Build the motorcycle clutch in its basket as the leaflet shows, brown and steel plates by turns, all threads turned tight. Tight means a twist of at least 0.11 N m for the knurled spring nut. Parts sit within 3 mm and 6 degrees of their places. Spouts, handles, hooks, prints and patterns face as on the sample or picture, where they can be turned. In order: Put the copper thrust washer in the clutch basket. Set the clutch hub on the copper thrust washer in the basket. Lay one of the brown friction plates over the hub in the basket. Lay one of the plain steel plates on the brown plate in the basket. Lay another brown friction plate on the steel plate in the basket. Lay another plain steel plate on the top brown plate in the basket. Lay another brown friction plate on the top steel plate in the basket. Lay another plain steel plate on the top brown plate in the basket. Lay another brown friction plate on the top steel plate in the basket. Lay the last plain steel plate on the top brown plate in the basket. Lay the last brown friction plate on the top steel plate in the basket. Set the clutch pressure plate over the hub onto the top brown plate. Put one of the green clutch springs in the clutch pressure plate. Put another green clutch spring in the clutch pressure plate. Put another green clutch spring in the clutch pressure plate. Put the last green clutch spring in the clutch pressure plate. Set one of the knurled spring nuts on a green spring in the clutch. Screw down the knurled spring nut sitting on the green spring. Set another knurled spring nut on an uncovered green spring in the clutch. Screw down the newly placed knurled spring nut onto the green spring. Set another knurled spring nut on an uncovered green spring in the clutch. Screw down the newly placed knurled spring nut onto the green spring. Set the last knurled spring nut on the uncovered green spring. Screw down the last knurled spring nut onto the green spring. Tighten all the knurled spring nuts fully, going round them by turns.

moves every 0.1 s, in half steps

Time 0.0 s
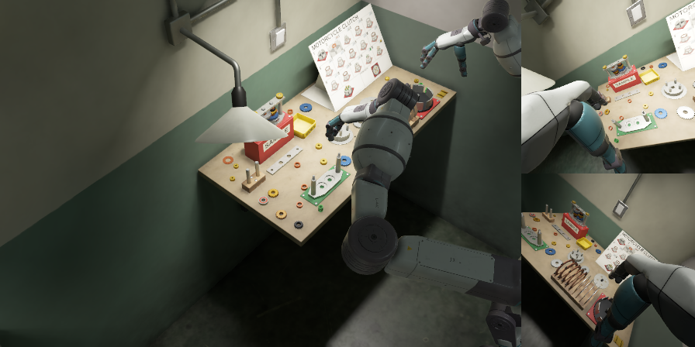C547 R646784639501600500411501546119t521486652i530630654m506630655e745809606 L555782549500600500589500454119t522514652i530370654m506370654e548752428

hold
L499504486
L500512465
L497522435499502497500
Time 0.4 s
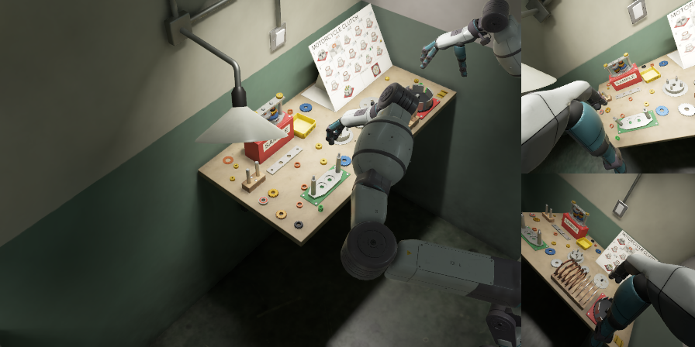C547 R646784639501600500411501546119t521486652i530630654m506630655e745809606 L556783544500600500589500454119t522514652i530370654m506370654e547753425

L497530409498504496500e485524413
L497536393496504495500e487526398
L497538386496502495500e491528387
L497538386496502495500e498526384
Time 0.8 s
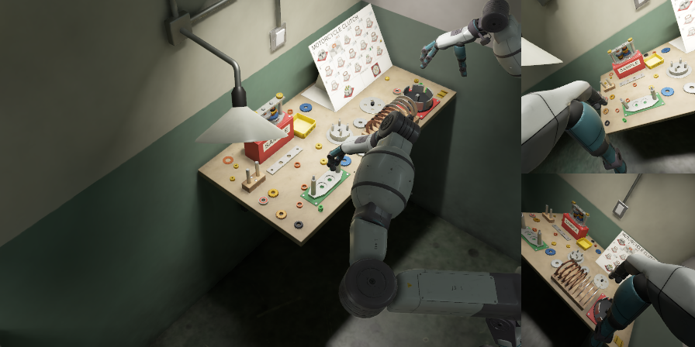C547 R646783639501600500411501546119t521486652i530630654m506630655e745809606 L555791521502600498588497452119t522514652i530370654m506370654e545759404

L498540384496502495500e504526381
L498542384497504493500e513526379
L498540384497504493500
L496538383496504495500
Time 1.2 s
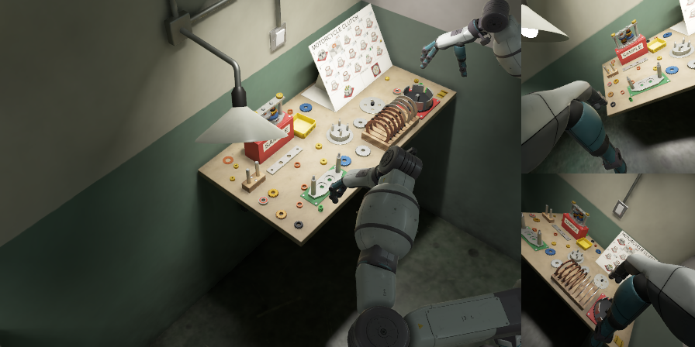C547 R646784639501600500411501546119t521486652i530630654m506630655e745809606 L555800496506600497586493450119t522514652i530370654m506370654e547765377

L498538384496502495500
L500540385496502495500e544518377
L501538386496504495500e553514378
L501536386495504492500e561512376
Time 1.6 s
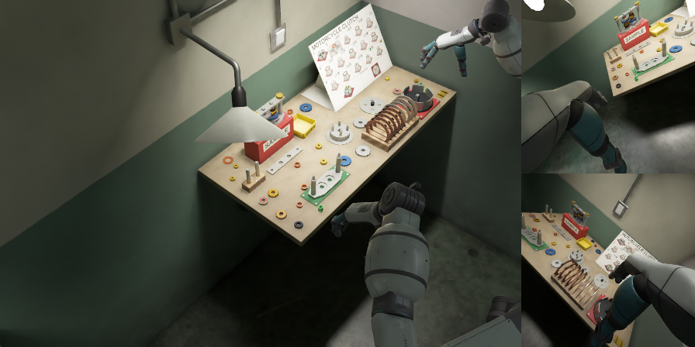C547 R646784639501600500411501546119t521486652i530630654m506630655e745809606 L555808471508599494585490448119t522514652i530370654m506370654e557770350

L502538384495504492500e571512379
L502538384496504495500e582506381
L502538384496504495500e590500386
L502538384497504493500
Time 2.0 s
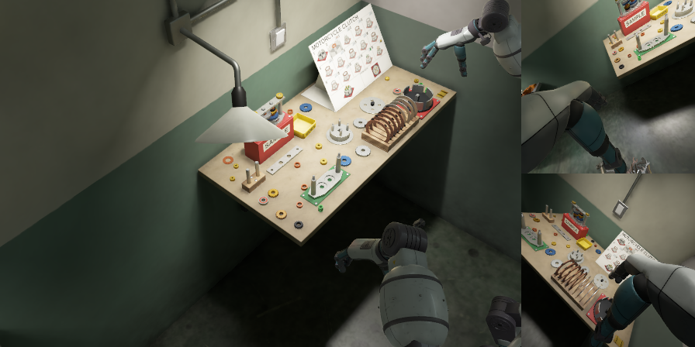C547 R646784639501600500411501546119t521486652i530630654m506630655e745809606 L556817446512599491582485445119t522514652i530370654m506370654e574771324

L504536385497504493500
L504536385495504492500
L504538385494504494500
L504538385496504495500
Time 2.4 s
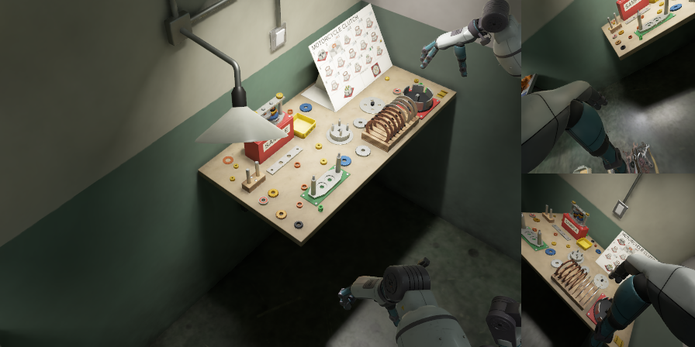C547 R646784639501600500411501546119t521486652i530630654m506630655e745809606 L557825421516598488580480443119t522514652i530370654m506370654e598770303

L504536385497504493500
L505534388497504493500e609482447
L503534394496502495500
L503528415498502496500
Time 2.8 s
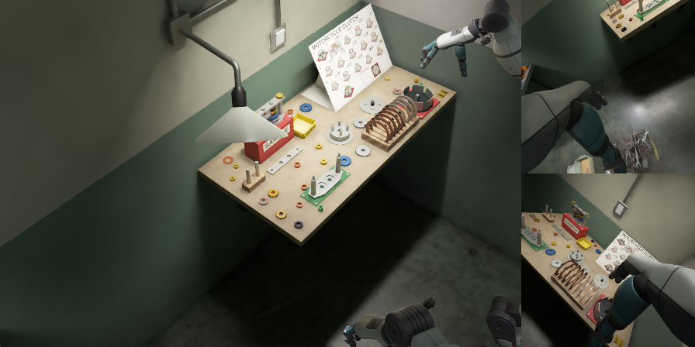C547 R646783639501600500411501546119t521486652i530630654m506630655e745809606 L558832397520597485577475442119t522514652i530370654m506370654e622765291

L502520438498502496500
L502510466
hold
hold
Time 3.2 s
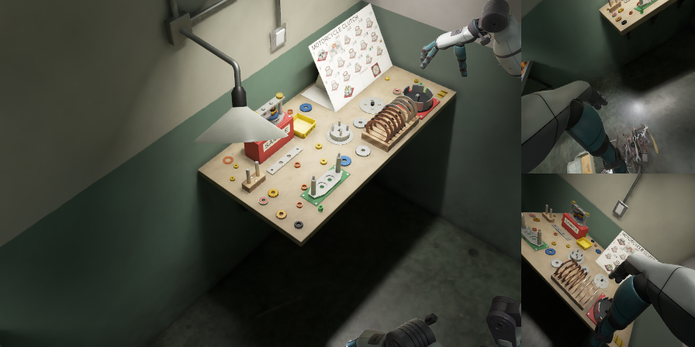C547 R646784639501600500411501546119t521486652i530630654m506630655e745809606 L559834391521597485577474441119t522514652i530370654m506370654e630763288

hold
R500496500 L500496500e500490500
R500486500e511478502 L500486500e499466502
R503472499e516460500 L500474500e498444503
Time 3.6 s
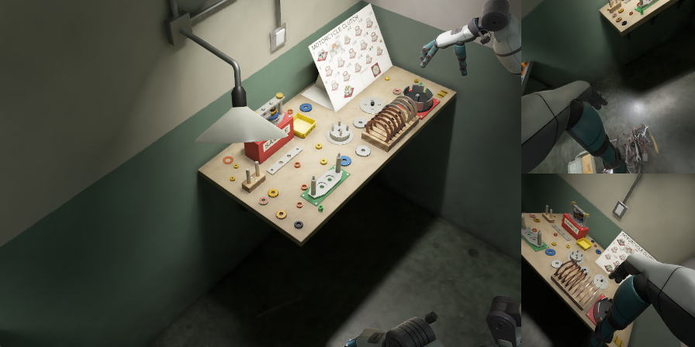C547 R646781639501600500411501546119t521486652i530630654m506630655e746807606 L559832391521597484577474441119t522514652i530370654m506370654e630760289

R503460499e517450499 L500462500e498432503
R500452500e514442499 L500454500e499428502
R500444500e515434502 L499446502501500503500e501426503
R500448500502500501500e512442500 L499450502e501434503
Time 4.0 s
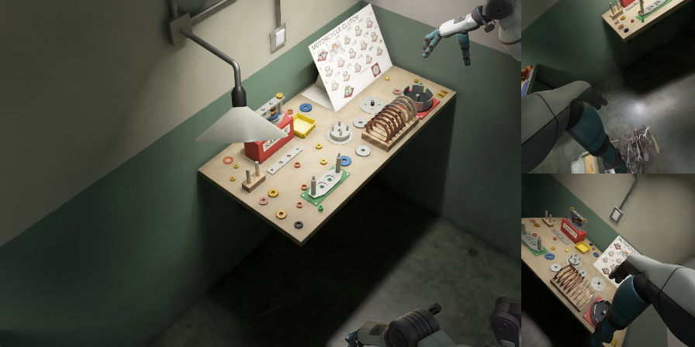C547 R647770639501600500411501546119t521486652i530630654m506630655e749793606 L558821391519597484577475441119t522514652i530370654m506370654e630745289

R500456500501500503500e508452498 L500456500500500500500e499444502
R500460500e508456498 L500458500e499448502
R500460500e507456500 L500460500e499452502
R500462500e505458499 L498462499e500456500
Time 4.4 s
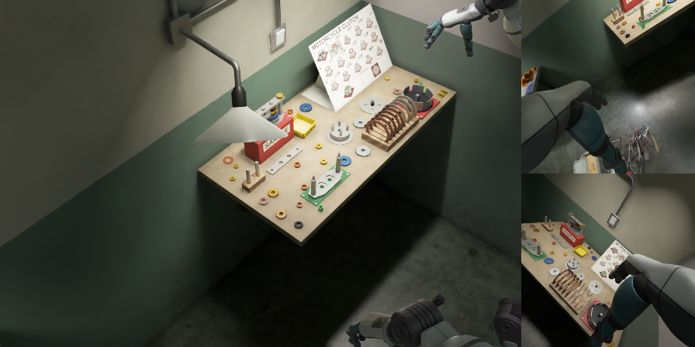C547 R646761639500600500411500546119t521486652i530630654m506630655e751783606 L558812391520597484577475441119t522514652i530370654m506370654e630733290

R500462500e505458499 L498464499e498456499
R500460500e507456497 L500462500e500452500
R500462500e507456497 L500462500e500454500
R500462500e507456497 L500462500e500456500
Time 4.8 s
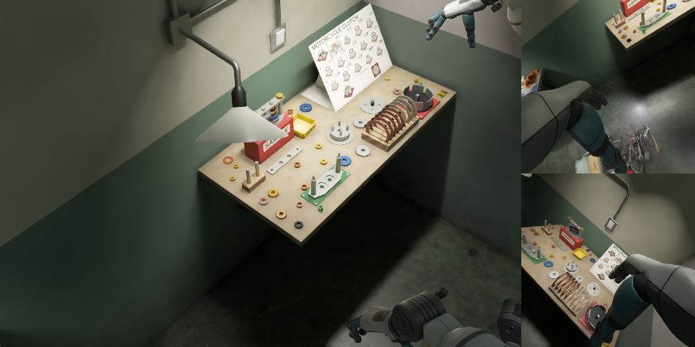C547 R647753639500600500411500546119t521486652i530630654m506630655e753773606 L558804391520597485577475441119t522514652i530370654m506370654e629723290

R500460500e507456497 L500462500e500456500
R501460498e508456495 L500462500e498456499
R501462498e509454494 L500460500e498454499
R500460500e510448495 L500460500e498450499
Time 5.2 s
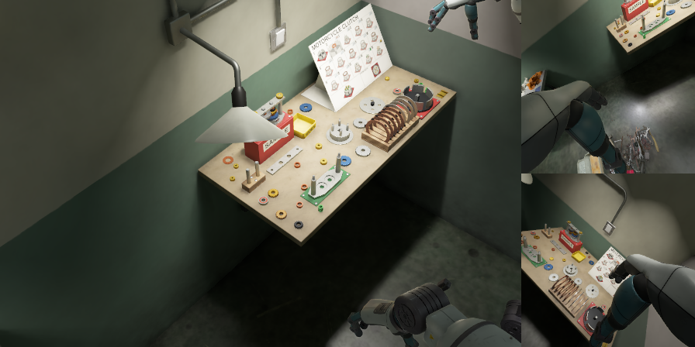C547 R646744639500600500411500546119t521486652i530630654m506630655e754763605 L558795391520597485577475441119t522514652i530370654m506370654e629714290

R499466502e510450495 L502466501e496454500
R499506502 L501490503e507504497
hold
hold
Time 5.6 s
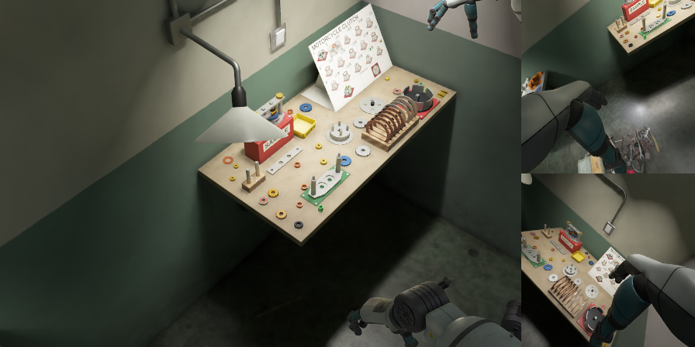C547 R646744639500600500411500546119t521486652i530630654m506630655e754762605 L558795391520597484577475441119t522514652i530370654m506370654e629712289

hold
hold
B501500500
B506502498
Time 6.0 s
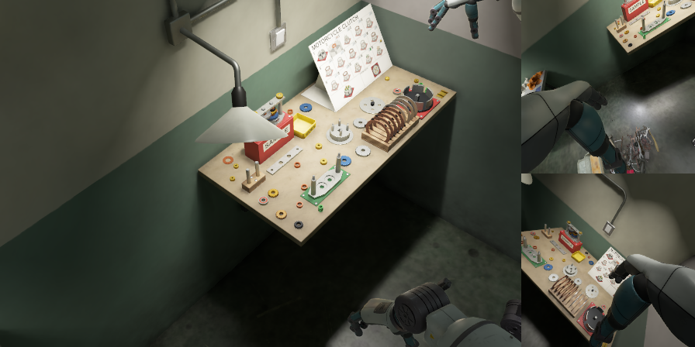C547 R647744639500600500411500546119t521486652i530630654m506630655e754762605 L558795391520597485577475441119t522514652i530370654m506370654e629713290

B515506494
B526510489
R488502500 B536513485
B544515481
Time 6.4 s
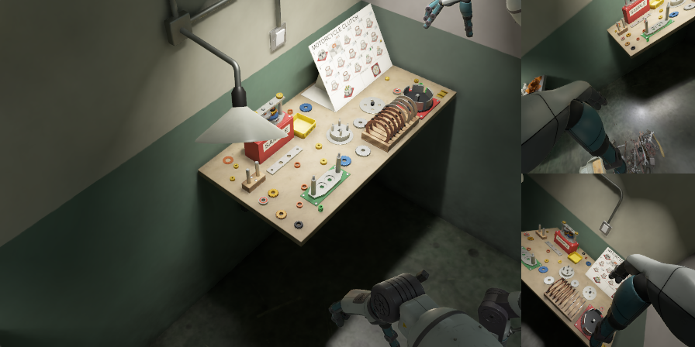C547 R641744643499600500413499549119t521486652i530630654m506630655e749762605 L544795398519597484575475438119t522514652i530370654m506370654e614712293

B550518478
B556520476
B560521475
B563521473
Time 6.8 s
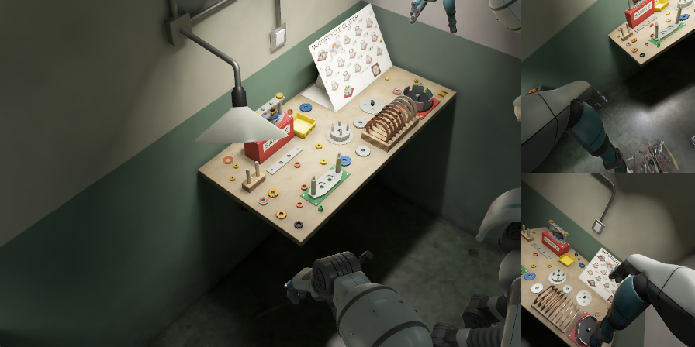C547 R630744651500600500417499556119t521486652i530630654m506630655e735762606 L515795414518597482570475433119t522514652i530370654m506370654e579712304

B564522472
B564522473
B562521474
B559520475
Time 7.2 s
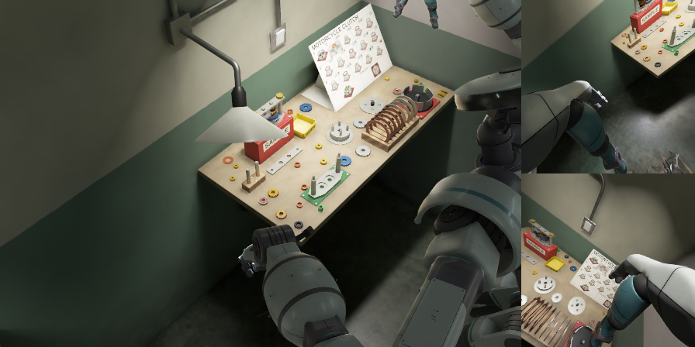C547 R618744662500600500422500562119t521486652i530630654m506630655e720762608 L484796435517597481564475428119t522514652i530370654m506370654e539713320

B554519476
B547517479
B540514483
B532511487
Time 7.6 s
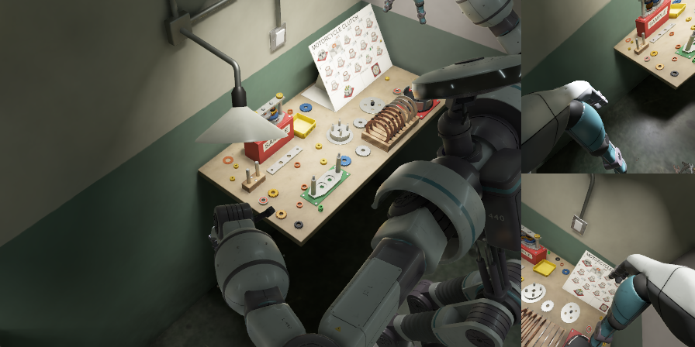C547 R611744670500600500425500567119t521486652i530630654m506630655e709762610 L464796452516597480560474424119t522514652i530370654m506370654e510713335

B522508490
B512505494
hold
hold
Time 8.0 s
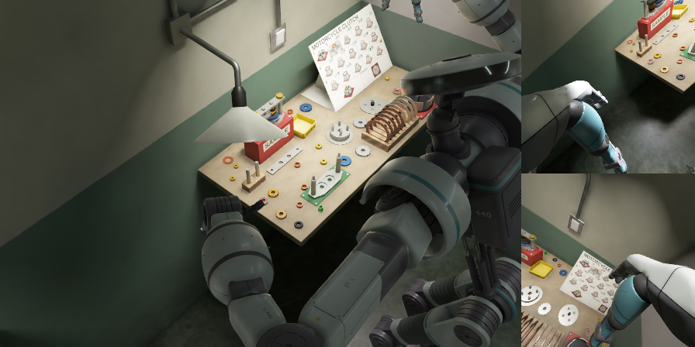C547 R610744672500600500426500568119t521486652i530630654m506630655e705762611 L459795456515597480558474423119t522514652i530370654m506370654e501713339

hold
hold
hold
hold
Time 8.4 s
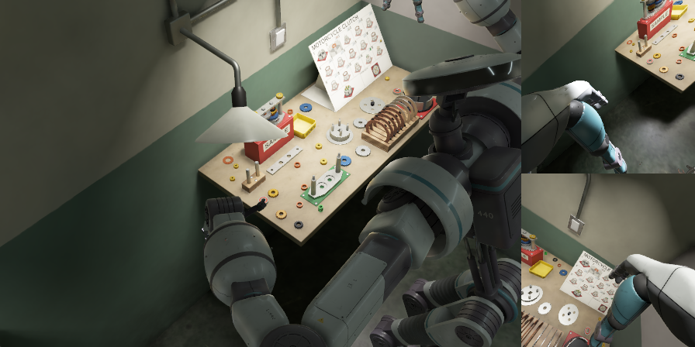C547 R610744672500600500426500568119t521486652i530630654m506630655e705762611 L460795455515597480559475423119t522514652i530370654m506370654e501713339

hold
R502498499
hold
hold
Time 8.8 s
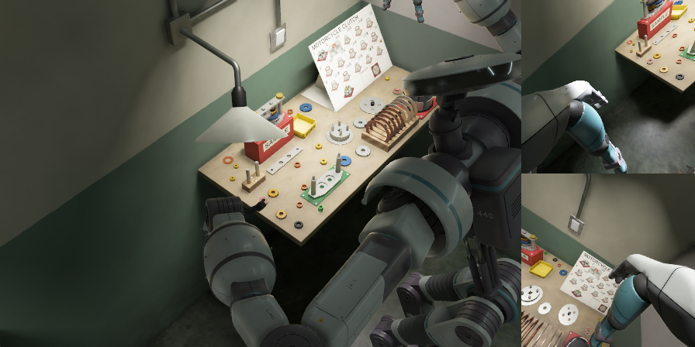C547 R610744671500600500426500568119t521486652i530630654m506630655e705762611 L460795455515597480559475423119t522514652i530370654m506370654e501713339

hold
Ri498500500m500484500
Ri495500500m500452488
Ri493500499m502431459
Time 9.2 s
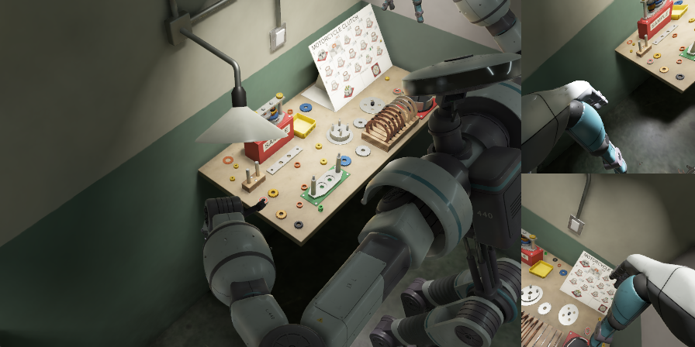C547 R610744672500600500426500568106t521486652i527629653m506597649e705762611 L460795455515597480559475423119t522514652i530370654m506370654e501713339

Ri494500499m503443442
Rm503472452
hold
Rm500499493
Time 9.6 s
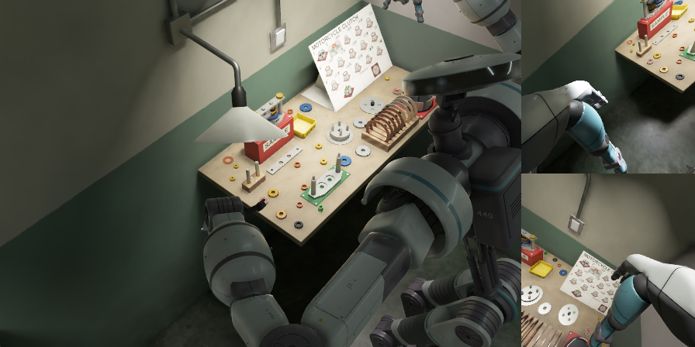C547 R610744672500600500426500568085t521486652i522629653m509555594e705762611 L460795455515597480559475423119t522514652i530370654m506370654e501713339

hold
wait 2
R478506490500510500500t500501500i499493502
R456512481500520500500t500504501i499488502
R439518472500528500500t500507502i500486502
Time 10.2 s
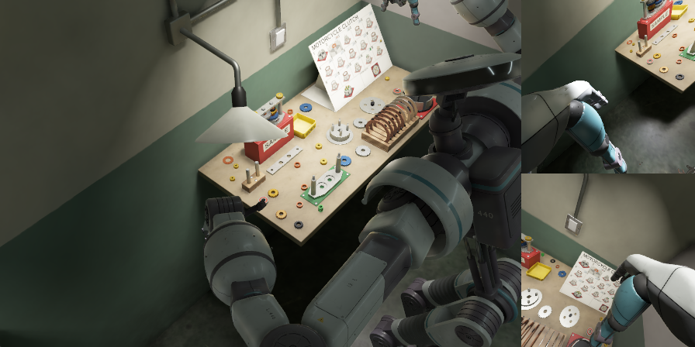C547 R606746670500600500432500573081t522488652i521623654m508554593e705760611 L460795455515597480559475423119t522514652i530370654m506370654e501713339

R432520470500532500500t500510501i500488500e480480517
R426522468500534500500t500511501i500489500e448510529
R421524465500538500500t500511500i500489499e414536538
R413528463500540500500t499510500i500489494e395544541
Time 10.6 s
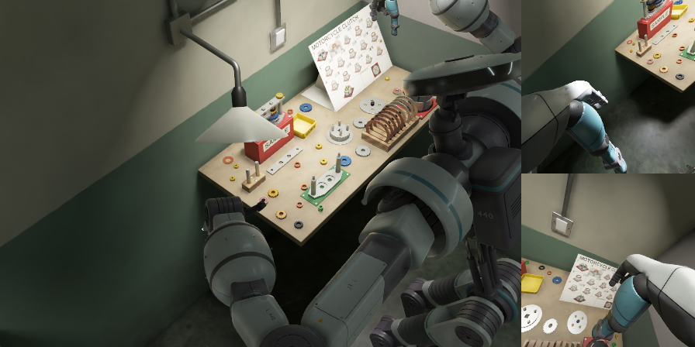C547 R590750662500600500453500588060t522500654i521607654m508554593e694761617 L460795455515597480559475423119t522514652i530370654m506370654e501713339

R407528461500542500500t500510500i502490488
R400528457500544500500t500509499i503491484e377522537
R412522460500540500500t500509495i501497492e410480532
R432516468500532500500t501509489i501497494e451442527
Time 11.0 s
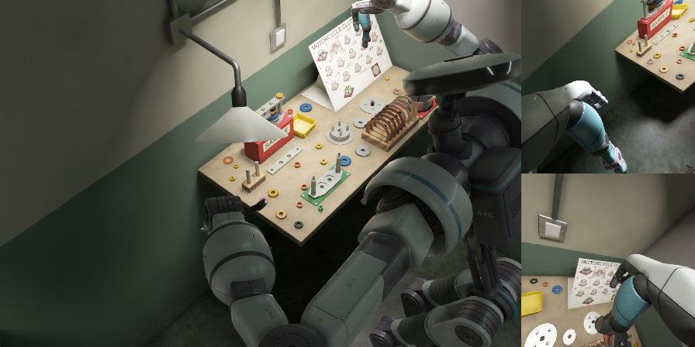C547 R570756654500600500483500599042t522512653i524594639m508554593e671764625 L459795455515597479559475423119t522514652i530370654m506370654e501713339

R447516474500526500500t502510483i500499497e472426523
R451518475500522500500t502511492i501495496m500500499e476424520
R449518475500520500500t500499501i500500499e468424518
R442520471498520501500t500500497e456426516
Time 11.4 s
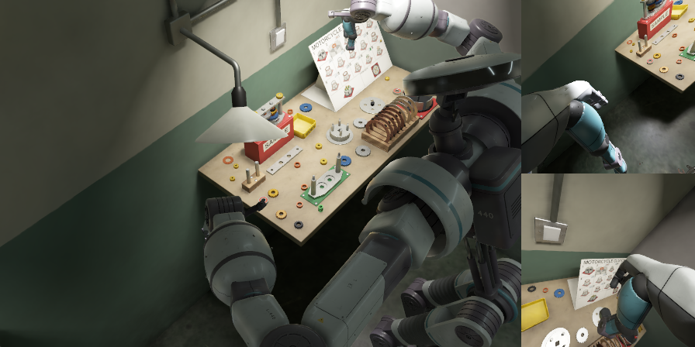C547 R559759649501600501501499600029t524523641i524591636m508554593e664748630 L460795455515597480559475423119t522514652i530370654m506370654e501713339

R435522467498520501500t500503498i500497500e448428514
R424522460500520500500t501513494i502489497m500500496e430428513
R411526447500520500500t500500496i500501500m500500501e404432510
R402534436498514499500m500500501e391434504
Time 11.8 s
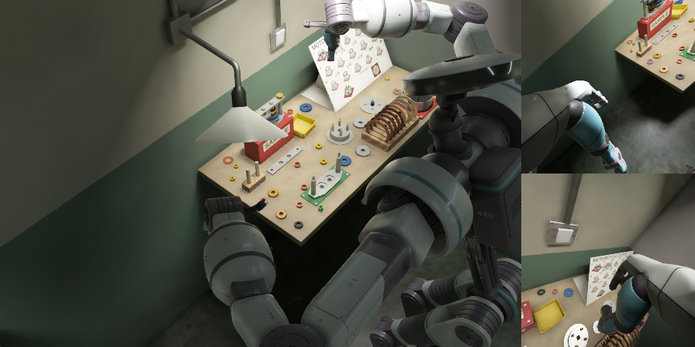C547 R543765640501600500517499599020t524529637i525586635m508554590e648732633 L460795455515597480559475423119t522514652i530370654m506370654e501713339

R397534433e393426496
R397536433e399414488
R397534437499496502500e396414478
R396534443499494502500e392414469
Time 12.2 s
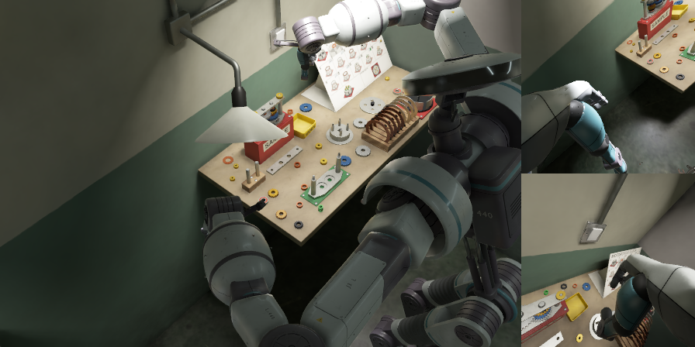C547 R520772626501600500519500598030t523523635i524593636m508554593e625715630 L459795455515597480559475423119t522514652i530370654m506370654e501712339

R393544451500494500500e387444465
R389540460499492502500e392486469
R386548463499492502500e394516470
R389552468500492500500e395534468
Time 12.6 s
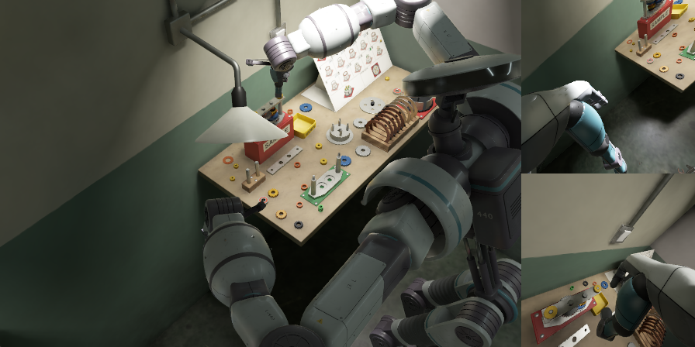C547 R497782616502600500514500599030t524523635i524593636m508554593e601709623 L460796455515597479558474423119t522514652i530370654m506370654e501713339

R384540469499492502500e397530460
R388552470499492502500e402538457
R390556470e404540452
R398570473e407548448
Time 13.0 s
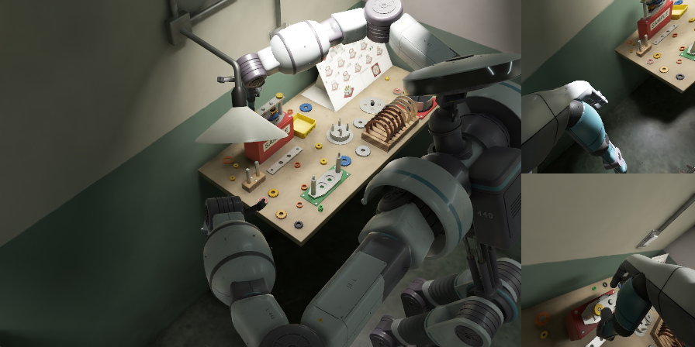C547 R472792610502600500510500600030t524523635i524593636m508554593e578716613 L460795455515597480559475423119t522514652i530370654m506370654e501713339

R405582475e415568449
R420594481501502502500
R436608484499506502500
R453620489499512502500
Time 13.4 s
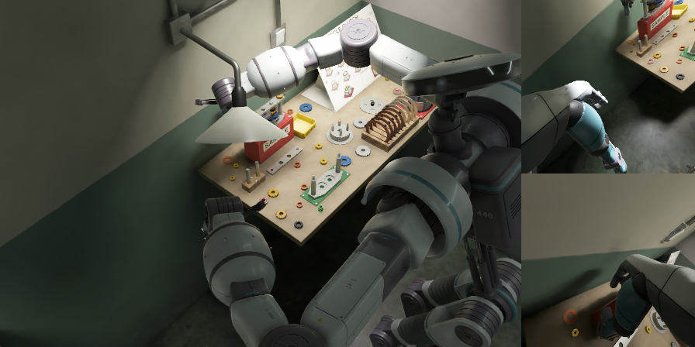C547 R455811605502600500512500599030t524523635i524593636m508554593e561731601 L460795455515597480559475423119t522514652i530370654m506370654e501713339

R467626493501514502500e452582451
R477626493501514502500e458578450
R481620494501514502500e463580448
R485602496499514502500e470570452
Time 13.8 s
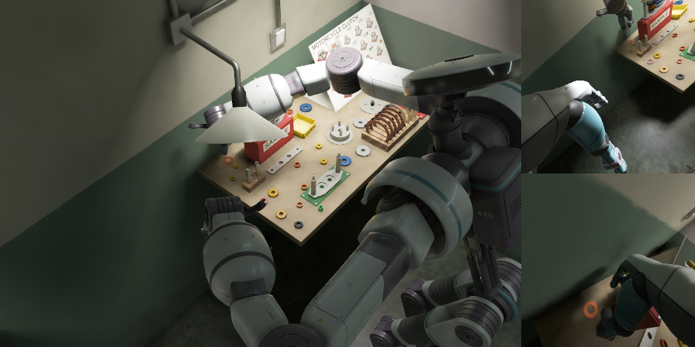C547 R448837604501600500523500597030t524523635i524593636m508554593e551748589 L460795455515597480559475423119t522514652i530370654m506370654e501712339

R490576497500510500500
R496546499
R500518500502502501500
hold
